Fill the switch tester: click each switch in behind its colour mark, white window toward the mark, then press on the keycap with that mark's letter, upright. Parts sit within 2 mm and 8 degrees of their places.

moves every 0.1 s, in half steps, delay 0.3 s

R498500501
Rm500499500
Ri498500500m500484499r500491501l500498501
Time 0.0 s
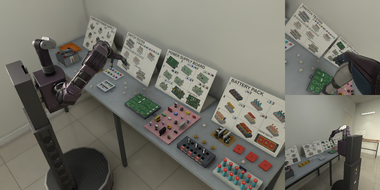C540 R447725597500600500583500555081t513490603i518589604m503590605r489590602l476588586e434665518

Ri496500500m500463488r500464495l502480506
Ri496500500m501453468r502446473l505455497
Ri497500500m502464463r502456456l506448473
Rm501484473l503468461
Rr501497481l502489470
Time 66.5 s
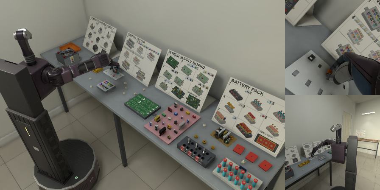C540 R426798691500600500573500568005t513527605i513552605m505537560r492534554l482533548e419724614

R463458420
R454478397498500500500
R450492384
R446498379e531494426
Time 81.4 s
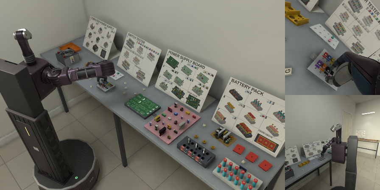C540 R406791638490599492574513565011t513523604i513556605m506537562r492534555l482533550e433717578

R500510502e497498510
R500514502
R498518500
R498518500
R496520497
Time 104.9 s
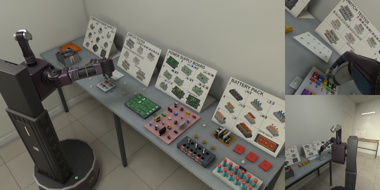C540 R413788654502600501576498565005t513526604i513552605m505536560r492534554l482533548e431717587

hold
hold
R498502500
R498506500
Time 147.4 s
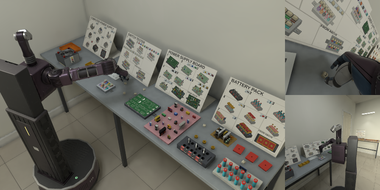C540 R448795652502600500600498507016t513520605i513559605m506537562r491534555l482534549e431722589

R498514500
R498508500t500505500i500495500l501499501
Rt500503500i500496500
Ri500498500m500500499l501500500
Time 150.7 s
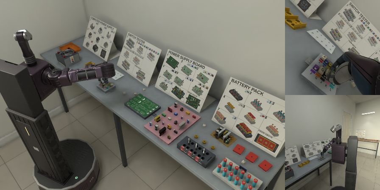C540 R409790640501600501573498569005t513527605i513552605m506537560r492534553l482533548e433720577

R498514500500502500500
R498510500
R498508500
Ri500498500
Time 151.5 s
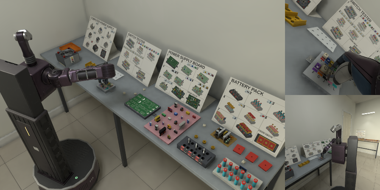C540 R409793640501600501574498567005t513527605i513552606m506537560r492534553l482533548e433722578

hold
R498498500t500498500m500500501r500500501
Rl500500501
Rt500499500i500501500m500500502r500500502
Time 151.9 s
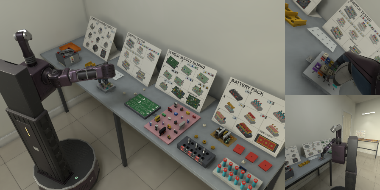C540 R409793640501600501574498567011t512523605i513555606m506537560r492534553l482533548e433722578

Rl500500501
R498496502
R498492502
R498488500
R498482500
R496480497498500502500
R491482495493500509500
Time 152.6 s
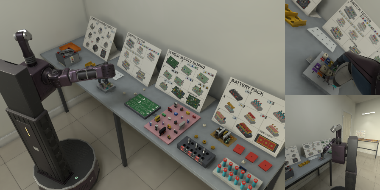C540 R409792640501600501574498567012t512522605i513556606m506537562r492534555l482533550e433721578

R485488490488500514500
R485496490486500516500
R489498492488500512500
R493500495493500507500
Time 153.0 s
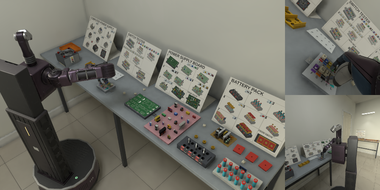C540 R408789640499600499574501567012t512522605i513556606m506537562r492534555l482533550e433720577

hold
R498500500
hold
hold
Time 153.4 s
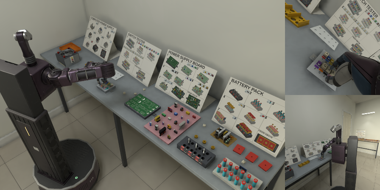C540 R406789638491599492573512567012t512522605i513556606m506537562r492534555l482533550e433719576

R498502500
R496504499
R496510501
R498514502e499500508
R498518500
R498520500
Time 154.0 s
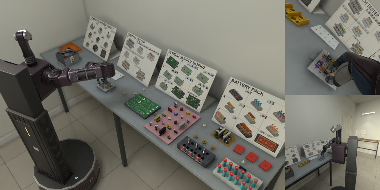C540 R406789638490599491573513567012t512522605i513556606m506537562r492534555l482533550e433719576

R498522498i499503500
hold
R497520495i499505501
Ri499506502
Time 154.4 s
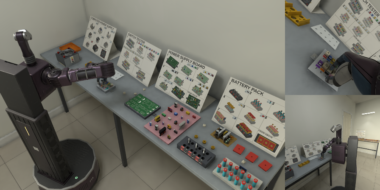C540 R406791638491599493573511567010t512522605i513553604m506537562r492534555l482533550e433719578

Ri499507503
Ri499508503
Ri499509503
R497512495i499510502
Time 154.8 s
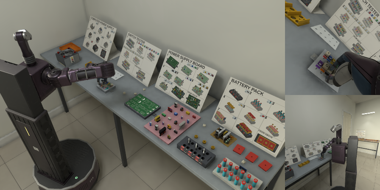C540 R406791639492599493573511567010t512522605i513553604m506537562r492534555l482533550e433719578

R497500495498500500500i499510502
R497474495503500494500i499510502
R496438497510500487500i499509502
R496408497512500486500t500498500i500502500e497456481
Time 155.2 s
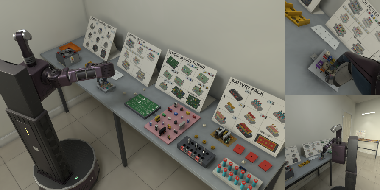C540 R406791638492599493573511567011t512522605i513555605m506537562r492534555l482533550e433719577

R494398499508500489500i500497499e494436483
R496412499i500495499e492434483
R498436502e494454485
R498464500500500500500e495476489
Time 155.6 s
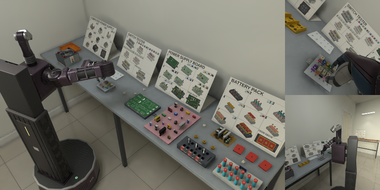C540 R406776638499600500574501567016t512521605i512562606m506537562r492534555l482533550e433712574

hold
R498496500
hold
hold
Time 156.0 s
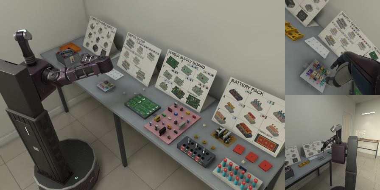C540 R406767638500600500574500567015t512520605i512559606m506537562r492534555l482533550e432706572

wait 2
B500497500
B500491500
B500484500
B500477500
B500471500
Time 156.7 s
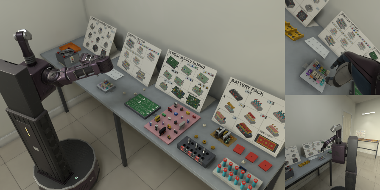C540 R406767638500600500574500567015t512520605i512559606m506537562r492534555l482533550e432706572

B500465501
B501459501
B501454500
B500450500
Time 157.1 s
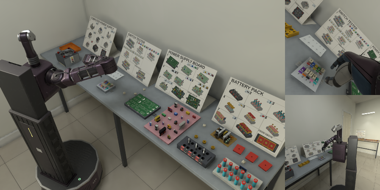C540 R416767633500600500574500567015t512520605i512559606m506537562r492534555l482533550e444706566

B500446500
B500442500
B501439501
B501437501
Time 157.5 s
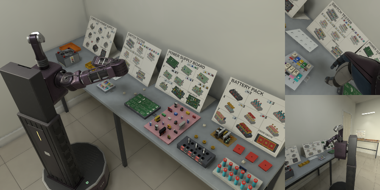C540 R431767625500600500574500568015t512520605i512559606m506537562r492534555l482533550e457706559

B501436500
B500434500
B500434501
B501436501
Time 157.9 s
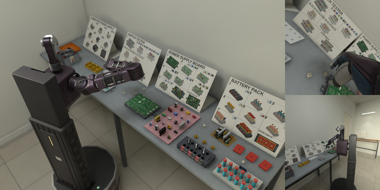C540 R454767614500600500574500568015t512520605i512559606m506537562r492534555l482533550e480706548

B501436500
B500439500
B500441501
B501445501
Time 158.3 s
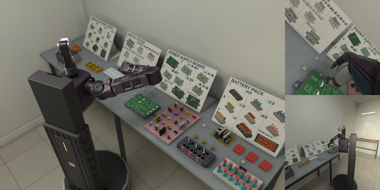C540 R479767602500600500574500568015t512520605i512559606m506537562r492534555l482533550e506706536

B501449500
B500453500
B500458500
B500463500
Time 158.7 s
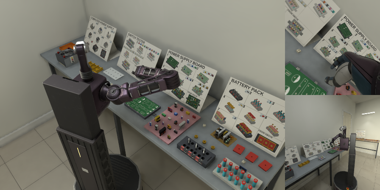C540 R502767590500600500573500568015t512520605i512559606m506537562r492534555l482533550e529706525

B500469500
B500475501
B500482500
B500489500
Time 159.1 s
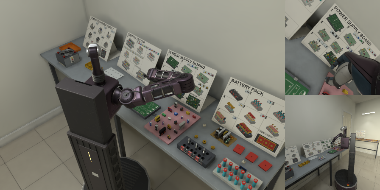C540 R519767582500600500573500568015t512520605i512559606m506537562r492534555l482533550e545706517

hold
hold
hold
hold
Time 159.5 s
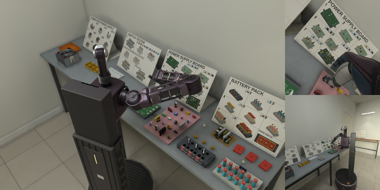C540 R527767579500600500573500568015t512520605i512559606m506537562r492534555l482533550e553705514

hold
E495500
E479498
E453496
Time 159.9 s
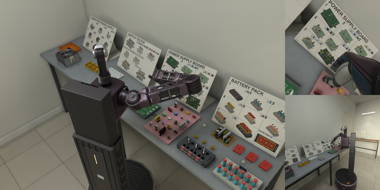C540 R526767579500600500573500568015t512520605i512559606m506537562r492534555l482533550e553706514

E422494
E393492
E368490
E350488
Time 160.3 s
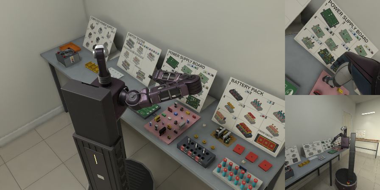C540 R526767579500600500573500568015t512520605i512559606m506537562r492534555l482533550e553706514

E338487
E335487
E341488
E354489
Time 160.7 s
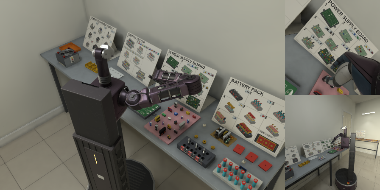C540 R526767579500600500573500568015t512520605i512559606m506537562r492534555l482533550e553706514

E373490
E399492
E431495
hold
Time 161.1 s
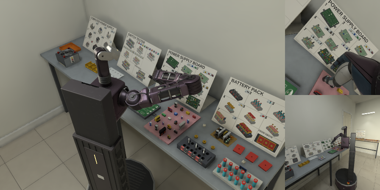C540 R526767579500600500573500568015t512520605i512559606m506537562r492534555l482533550e553706514

hold
hold
hold
hold
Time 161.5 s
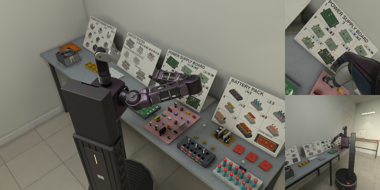C540 R526767579500600500573500568015t512520605i512559606m506537562r492534555l482533550e553706514

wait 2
R506500494500498502500
R517502485502494502500
R534502468506488506500
R549504455508484508500
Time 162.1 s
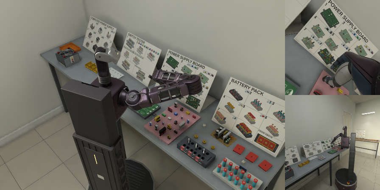C540 R527767579500600500573500568015t512520605i512559606m506537562r492534555l482533550e553706513

R563506445507480512500
R569508440507478512500
R574506438507476514500e453588369
R574506438507476512500e448570393
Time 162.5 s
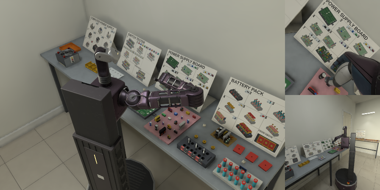C540 R536768571494600503566502575015t512520605i512559606m506537562r492534555l482533550e553717490

R574508436507480512500
R570508436506488508500
R564510433502504504500
R558510429498522498500e458530454
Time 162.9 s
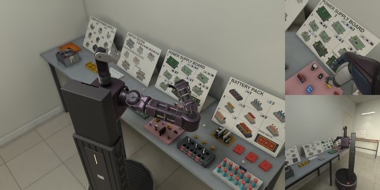C540 R548769560485599506555503584015t512520605i512559606m506537562r492534555l482533550e546729472

R552512425494538492500e456532456
R548514423493550488500e456528460
R546514422491554487500e460516464
R546514424491556487500e466496466
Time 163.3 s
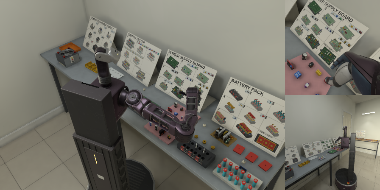C540 R562772544484598509563503578015t512520605i512559606m506537562r492534555l482533550e535738459

R548514425489556487500e476476471
R548514425489556489500e483464477
R548514425486556491500e493458486
R548512425486556491500e498456492
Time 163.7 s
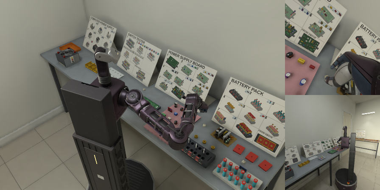C540 R572775529495600507587501550015t512520605i512559606m506537562r492534555l482533550e528738452

R548514427484554493500e506456498
R550514427484554493500e514454507
R550514427484554495500e519454513
R550514427484556495500
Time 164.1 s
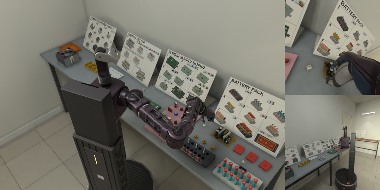C540 R581777515501600501598499519015t512520605i512559606m506537562r492534555l482533550e526732449

R552514427484556497500
R552514427484554499500
R552514427484554501500
R552514427484552503500
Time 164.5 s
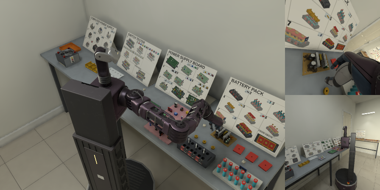C540 R592780498501599489597497478015t512520605i512559606m506537562r492534555l482533550e530724452

R556516427484548505500
R558516429486542507500
R562516433485534511500
R564518435485526515500
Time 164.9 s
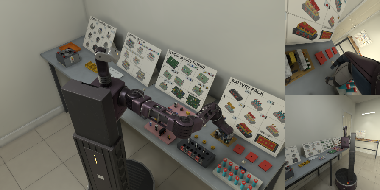C540 R601783484494598481586495450015t512520605i512559606m506537562r492534555l482533550e535723457

R563518441487520515500
R557516447489518513500
R540520462491514510500e537532588
R525526477494508506500e528538578
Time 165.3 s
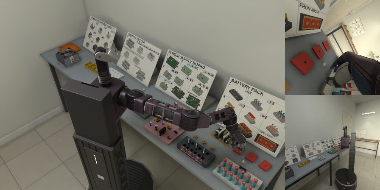C540 R613786470481595475573497432015t512520605i512559606m506537562r492534555l482533550e543723467

R513528491e515540553
R504524498
R496518500
hold
